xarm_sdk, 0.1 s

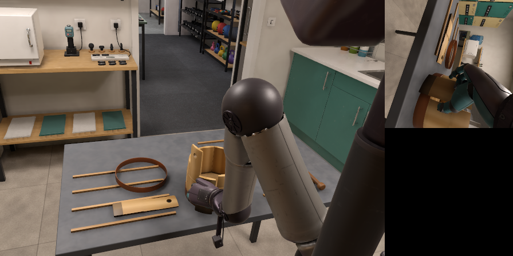R 486 78 74, 67 -48 -57, 58 81 1, 49, tips 15 3 125, 15 91 126, 6 44 74, -10 40 66, -21 39 59. Base. Camera -221 394 729, 83 -30 -47, -30 -95 7
arm.set_servo_cartesian([486.3, 77.9, 73.5, 179.1, 55.4, 143.5])
arm.set_gripper_position(434)
arm.move_thumb(15.1, 3.0, 124.8)
arm.move_index(14.7, 90.6, 125.7)
arm.move_middle(6.3, 43.6, 73.8)
arm.move_ring(-9.9, 40.3, 65.8)
arm.move_little(-20.9, 38.7, 59.3)
base.move(0.0, 0.0, 0.0)

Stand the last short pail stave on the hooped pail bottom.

arm.set_servo_cartesian([485.1, 76.9, 101.9, 178.9, 55.4, 143.4])
arm.set_gripper_position(438)
arm.move_thumb(15.2, 2.8, 124.8)
arm.move_index(14.6, 90.4, 125.7)
arm.move_middle(6.3, 43.6, 73.9)
arm.move_ring(-10.0, 40.5, 65.7)
arm.move_little(-20.5, 38.6, 59.3)
base.move(0.3, 0.1, 0.0)
